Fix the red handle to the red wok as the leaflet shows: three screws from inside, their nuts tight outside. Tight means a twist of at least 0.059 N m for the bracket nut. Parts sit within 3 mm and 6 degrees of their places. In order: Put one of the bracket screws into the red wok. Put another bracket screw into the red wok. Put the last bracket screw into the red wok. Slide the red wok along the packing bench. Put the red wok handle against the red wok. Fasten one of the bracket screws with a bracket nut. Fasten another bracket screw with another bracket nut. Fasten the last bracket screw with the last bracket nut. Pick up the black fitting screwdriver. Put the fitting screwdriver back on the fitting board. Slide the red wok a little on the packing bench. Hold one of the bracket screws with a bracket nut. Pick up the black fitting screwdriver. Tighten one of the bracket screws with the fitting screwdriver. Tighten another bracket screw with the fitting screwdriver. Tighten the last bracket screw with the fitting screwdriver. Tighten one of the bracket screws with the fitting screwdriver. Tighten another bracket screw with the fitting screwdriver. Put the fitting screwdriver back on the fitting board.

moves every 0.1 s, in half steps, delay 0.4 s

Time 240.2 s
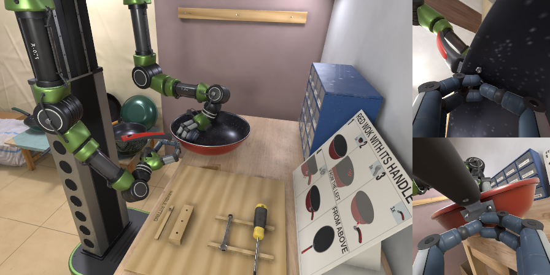C529 R474625466580466549558524422000t500493630i512508631m488504629e392577428 L477623466429544445518587546000t500507627i512490631m488497628e438577530

Rt500506496i500492496m500497499
Rt500507495m500497498
hold
Rm500498499
Ri500491495
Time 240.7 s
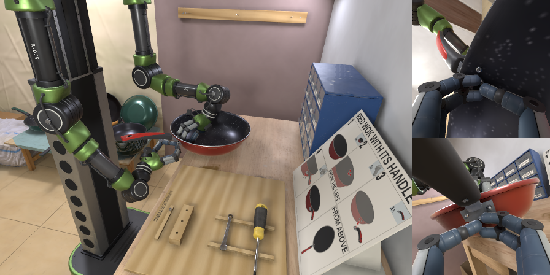C529 R474625466580466549558524422000t500493630i512508631m488504629e392577428 L477623466429544445518587546000t500507627i512490631m488497628e438577530

R499498503
hold
hold
L498498501
hold
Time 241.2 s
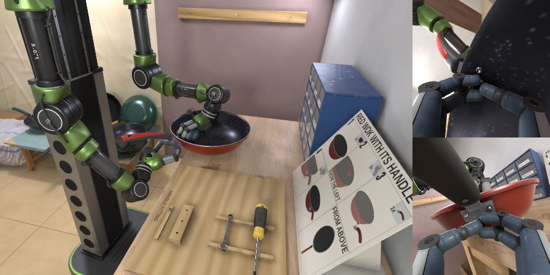C529 R474625466580466549558524422000t500493629i512509631m488502628e392577428 L477623466429544445518587546000t500507627i512491631m488497628e438577530

L500498500
L501498502
Lt500497499i500509494m500500501
L501498502t500499500i500507495m500498501
hold
Lt500499500i500507496
hold
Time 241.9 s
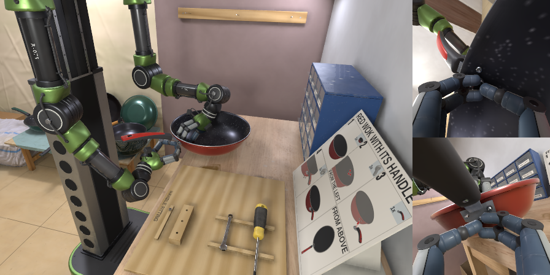C529 R475625466580466549558524422000t500493629i512509631m488502628e392577428 L477623466429544445518587546000t500507628i512491631m488497628e438577530

hold
hold
hold
hold
L501498502
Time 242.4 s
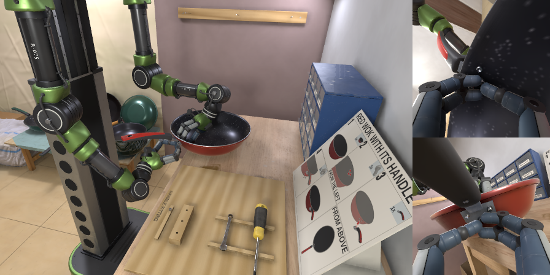C529 R475625466580466549558524422000t500493629i512508631m488502628e392577428 L477623466429544445518587546000t500508629i512492631m488495629e438577530

hold
Lt500497498i500505497m500501500
Lt500496497i500506496
Lt500495497m500502499
Lt500494496i500507496
Lm500502499
Lt500493495i500508495m500502498
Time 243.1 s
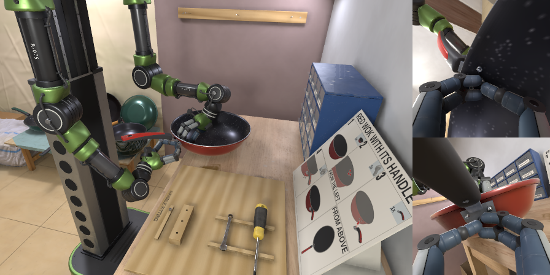C529 R475625466580466549558524422000t500493629i512508631m488502628e392577428 L477622466429544445518587546000t500508629i512492631m488495629e438577530

Rt500506496i500490494 Lm500502499
R498500501 Li500509495m500502499
L498500501
R501498502
hold
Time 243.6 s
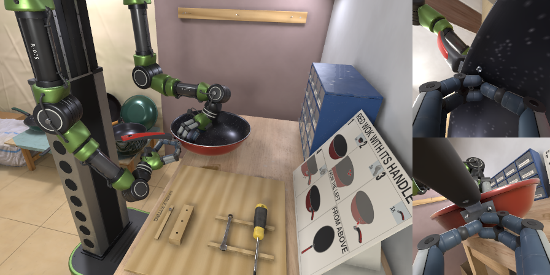C529 R475625466580466549558524422000t500493629i512509631m488502628e392577428 L478622466429544445518587546000t500508629i512492631m488497628e438577530

hold
hold
L497500499492504497500
L497500499485508492500
L496500500473512486500
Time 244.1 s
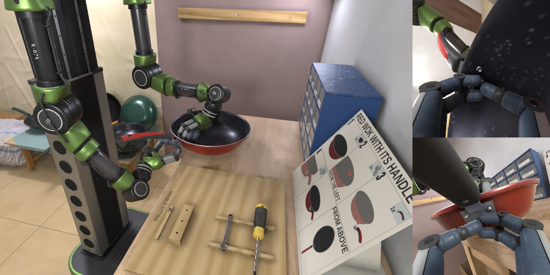C529 R475625467580466549558524422000t500493629i512508631m488502628e392577428 L478622466429544445518587546000t500508629i512492631m488498628e438577530

L496498500464518480500
L496498500453524472500
L496496500443530465500
L496496500434534461500
L494496501428536457500
L494496501426536456500
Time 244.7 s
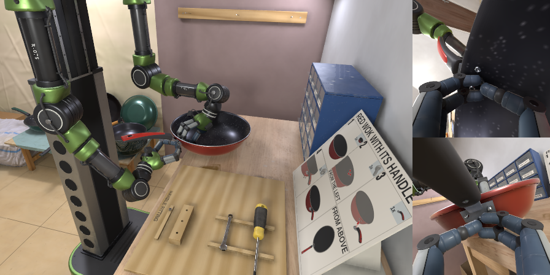C529 R475625467580466549558524422000t500492629i512508631m488502628e392577428 L477622466428542444526590534000t500507628i512491631m488498628e436577531

L495498503423536455500
L496498502423538455500
L496498502423538455500
L496498502423538455500
L495498503425538454500
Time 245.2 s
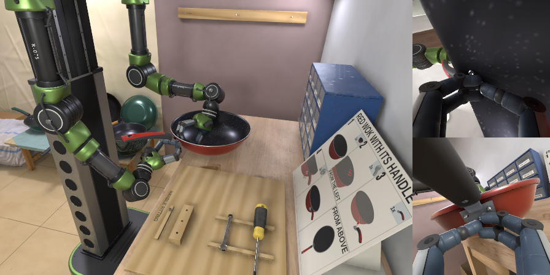C529 R475625467580466549558524422000t500492629i512508631m488502628e392577428 L477622466425536444552584484000t500507628i512492631m488498628e431577534

L495498503425538454500
L495498503425538454500
L497500504425538454500
L497500504425538454500
L497500504425538454500
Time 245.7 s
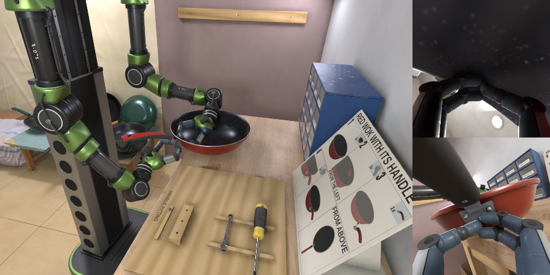C529 R475625467580466549558524422000t500492629i512508631m488502628e392577428 L476621467420530448560543433000t500507628i512492631m488498628e430577533

L497500504426538456500
L496500502431536458500
L496500502438532463500
L496500502448528470500
L496500502457522476500
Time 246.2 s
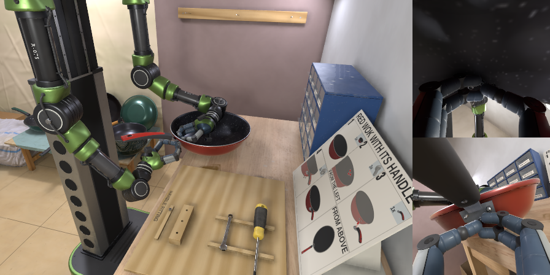C529 R475625467580466549558524422000t500493629i512508631m488502628e392577428 L476621467417531454542483411000t500507628i512492631m488498628e437577531

Rt500506497 L496500502472514484500
hold
hold
hold
hold
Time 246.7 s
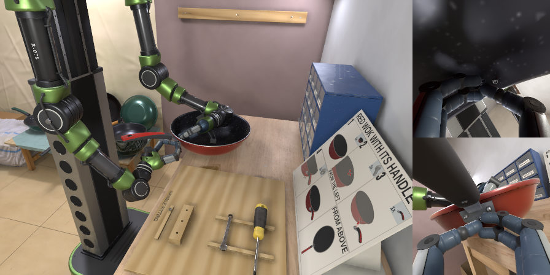C529 R475625467580466549558524422000t500493629i512509631m488502628e392577428 L476621468415534459513440421000t500507628i512492631m488498628e446577528

Lt500494496i500506497
Lt500498499i500502499m500501500
Lt500501500i500499500m500499500
L498498501504500503500t500502500i500498500m500498500
L501498502515494508500t500504500i500496500m500496500
L503496501531484518500m500496500
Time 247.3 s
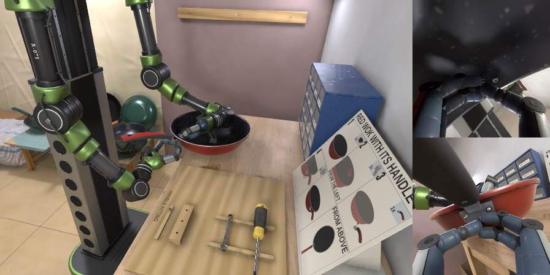C529 R475625467580466549558524422000t500493629i512508631m488502628e392577428 L476621468415534460509434425000t500508628i512492631m488498628e447576528

L503496501552472530500t500503500m500494501
L502496499571462541500m500495501
L499496498583454549500t500501501m500495502
Rt500506497i500490493 L501496497588452553500t500501501
L501498497588450553500
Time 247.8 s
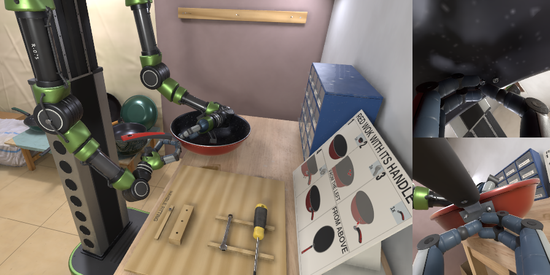C529 R475625467580466549558524422000t500492629i512508631m488502628e392577428 L476621468415533460514440421002t500511629i512489630m488495628e446577528

L503498496589450555500
L502498495590450554500
L502498495590452554500
L502500495590452552500
L503502496591452551500
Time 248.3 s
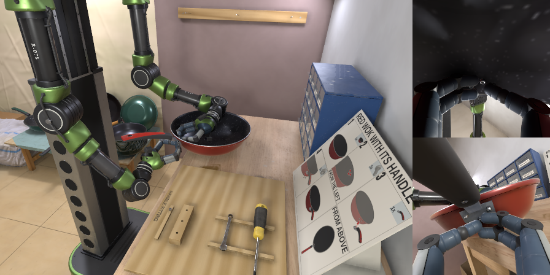C529 R475625467580466549558524422000t500492630i512508631m488502628e392577428 L476621468417530453549499413007t500513629i512488631m488489630e435577532

L502502499591452551500
L502502499591452551500
L504502498591452551500
L504504498591452551500
L501504497585456548500
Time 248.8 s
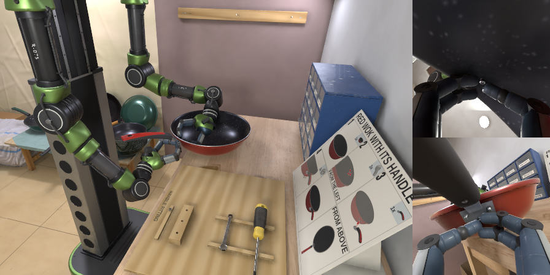C529 R475625467580466549558524422000t500492630i512508630m488502628e392577428 L477621467423532445560566454008t500513629i512488631m488489630e429577534

L497504499576462543500
L497502499551474528500
hold
hold
L498500501504500503500
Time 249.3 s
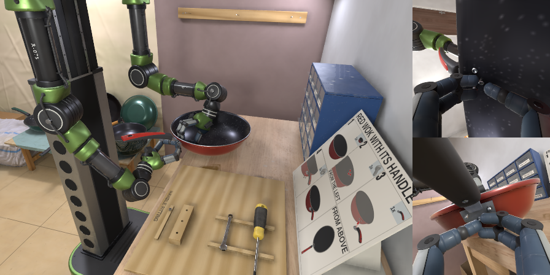C529 R475625467580466549558524422000t500492630i512508630m488502628e392577428 L478622467428539443537591516008t500513629i512488631m488488630e435577532

hold
hold
Ri500492496
L497498499
hold
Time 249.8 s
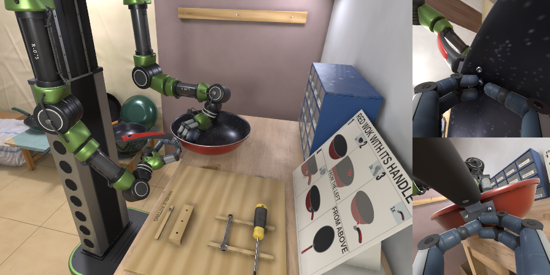C529 R475625467580466549558524422000t500492630i512507630m488502628e392577428 L478623467429544445518587546008t500513629i512488631m488488630e438577530

hold
Rt500508495i500493497
Lt500499500i500502500m500501500
Lt500498499i500501499
L498500496t500498500i500502500
Lt500495500i500505500m500504500
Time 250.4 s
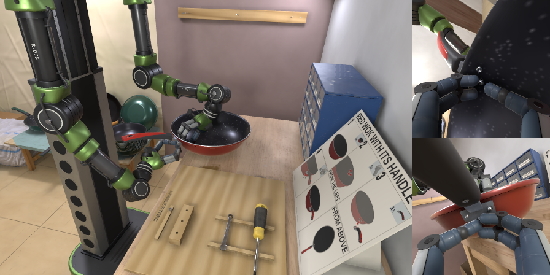C529 R475625467580466549558524422000t500492630i512507629m488502628e392577428 L478623466429544445518587546008t500513629i512488631m488488630e439577530

hold
L497498499t500495500i500505500m500504500
Lt500501500i500500499m500505500
Lt500498498i500503498m500501499
Lt500495496i500505497m500502498
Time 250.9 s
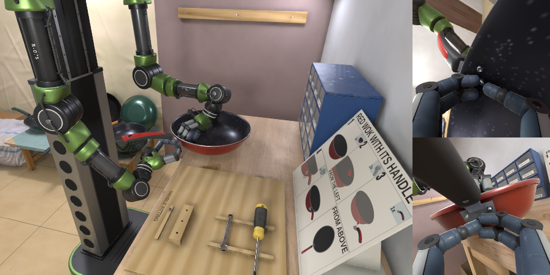C529 R475625467580466549558524422000t500492630i512507629m488502628e392577428 L478623466429544445518587546005t500511629i512489630m488489630e439577530

Lt500494496i500505497
Rt500508494i500493498 Lt500495497
hold
Lt500495497
L498500501496502497500
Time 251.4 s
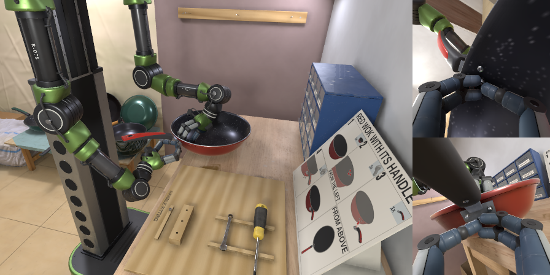C529 R475625467580466549558524422000t500492630i512507629m488502628e392577428 L478622466429544445518587546000t500508629i512491631m488495629e439577530

L498500501490504494500
L498498501481508489500
L497498499472514483500t500497499i500504498m500499501
L496498500460520477500
Ri500494499 L496496500448526470500
